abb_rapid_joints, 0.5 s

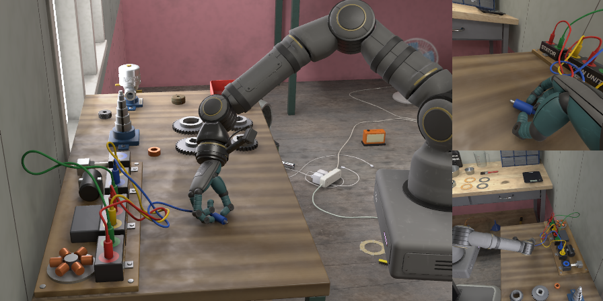R joints 42 55 50 93 13 47 -53, 484 116 1, -42 36 -83, 66 75 0, 9, tips 14 24 91, 14 55 92, 5 36 62. Torso joints 504. Camera 371 1163 645, 9 -90 -43, -100 -9 0
MoveAbsJ [41.6,55.1,49.7,93.3,13.0,46.8,-53.3], vmax, fine, tool0;
g_MoveTo 8.8;
Set_thumb [14.3,24.2,90.7];
Set_index [14.5,54.7,91.5];
Set_middle [5.4,36.3,62.4];
Set_torso [504.4];

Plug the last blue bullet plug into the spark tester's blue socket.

MoveAbsJ [41.5,55.4,49.5,93.1,12.8,46.7,-53.5], vmax, fine, tool0;
g_MoveTo 1.3;
Set_thumb [14.3,27.6,90.7];
Set_index [14.9,48.2,91.3];
Set_middle [5.4,36.3,61.9];
